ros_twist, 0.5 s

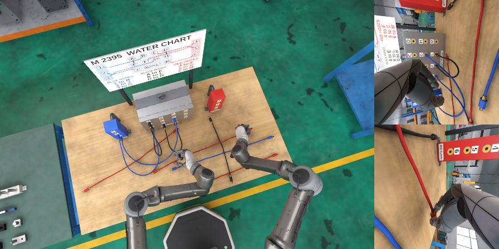R 675 -496 41, 8 -76 -64, 99 10 0, 2, tips 16 37 134, 21 63 136, 7 47 70, -11 45 62. L 633 -32 122, 22 73 -64, -96 29 0, 13, tips 15 -30 134, 17 -72 135, 7 -47 80, -11 -43 71. Base. Camera 509 -47 1350, 23 -8 -97, -30 -95 1

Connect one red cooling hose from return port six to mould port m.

right_twist: {linear: {x: 0.003, y: -0.041, z: -0.002}, angular: {x: 0.00, y: 0.00, z: 0.00}}
right_gripper: {position: 0.000}
right_thumb: {thumb_x: 0.003, thumb_y: 0.001, thumb_z: 0.000}
right_index: {index_x: 0.000, index_y: 0.000, index_z: 0.000}
right_middle: {middle_x: 0.000, middle_y: 0.001, middle_z: -0.002}
right_ring: {ring_x: 0.000, ring_y: 0.003, ring_z: -0.003}
left_twist: {linear: {x: -0.001, y: -0.015, z: -0.014}, angular: {x: 0.00, y: 0.00, z: 0.08}}
left_gripper: {position: 0.013}
left_thumb: {thumb_x: 0.000, thumb_y: 0.000, thumb_z: 0.000}
left_index: {index_x: 0.000, index_y: 0.000, index_z: 0.000}
left_middle: {middle_x: 0.000, middle_y: 0.000, middle_z: 0.000}
left_ring: {ring_x: 0.000, ring_y: 0.000, ring_z: 0.000}
cmd_vel: {linear: {x: 0.000, y: 0.000}, angular: {z: 0.000}}
